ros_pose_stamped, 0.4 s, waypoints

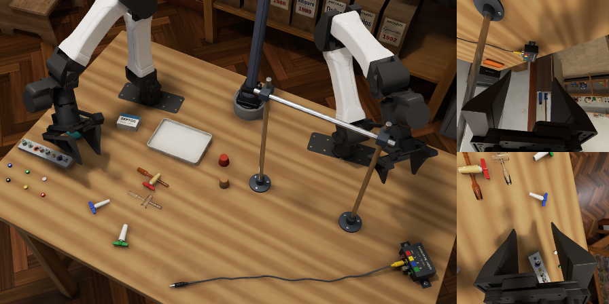R 371 -325 877, 48 29 -83, 88 -25 41, 64. L 212 437 943, 49 43 -76, -57 82 10, 75. Camera 995 286 2013, -54 -19 -82, -33 94 0
right_pose: {position: {x: 0.3712, y: -0.3255, z: 0.8775}, orientation: {x: 0.736, y: 0.611, z: 0.289, w: 0.041}}
right_gripper: {position: 0.0640}
left_pose: {position: {x: 0.2120, y: 0.4373, z: 0.9427}, orientation: {x: -0.265, y: 0.899, z: 0.149, w: 0.315}}
left_gripper: {position: 0.0750}

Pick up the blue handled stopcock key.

right_pose: {position: {x: 0.4035, y: -0.3121, z: 0.8690}, orientation: {x: 0.628, y: 0.746, z: 0.161, w: 0.151}}
right_gripper: {position: 0.0600}
